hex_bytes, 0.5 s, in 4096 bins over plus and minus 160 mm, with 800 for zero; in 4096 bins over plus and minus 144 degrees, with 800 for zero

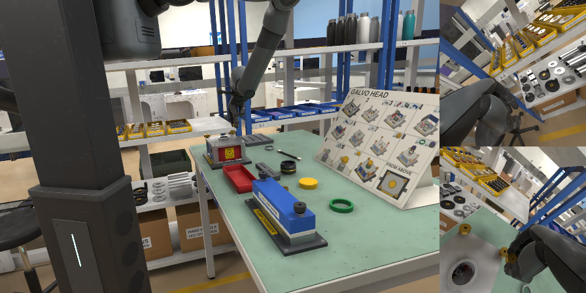R 49 238 1167, 0 100 -1, -14 1 99, 17, tips 17 30 123, 25 64 125, 6 64 124, -13 42 57. L -589 290 1122, 1 100 -1, 46 -1 -89, 12, tips 16 -32 123, 25 -61 124, 6 -61 125, -13 -40 67. Base. Camera 377, -2 28 96, 100 8 0

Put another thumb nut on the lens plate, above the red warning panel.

800800800800800800F9E800800800800800800800800800800800800800800800800800800DEF8008008008008008008008008008008008007F7800802
